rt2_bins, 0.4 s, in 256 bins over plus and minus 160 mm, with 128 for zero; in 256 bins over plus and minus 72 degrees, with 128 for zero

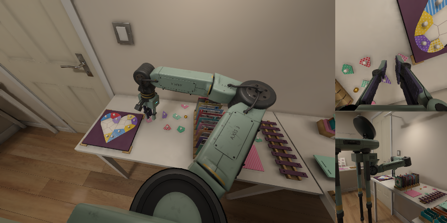R 604 168 71, 0 1 -100, 37 93 1, 22. Base. Head 10 48. Camera 234 14 539, 66 12 -74, 17 -98 0

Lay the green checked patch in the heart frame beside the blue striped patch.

0 171 55 127 128 128 131 208 128 128 128 128 128
